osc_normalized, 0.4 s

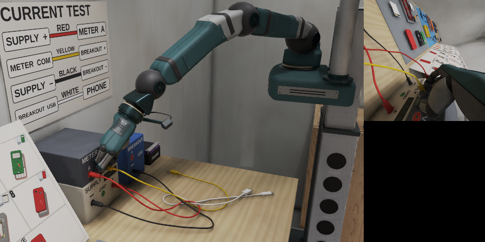R 474 682 937, 46 1 -89, -1 100 0, 1, tips 20 34 106, 19 55 108, 6 45 63. Base. Camera 42 1336 1330, 31 -89 -33, -94 -33 0

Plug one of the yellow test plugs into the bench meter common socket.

[0.046, -0.013, 0.017, -0.027, -0.006, 0.003, 0.99, 0.000, 0.000, 0.000, 0.000, 0.000, 0.000, 0.000, 0.000, 0.000, -0.001, 0.000, 0.002]
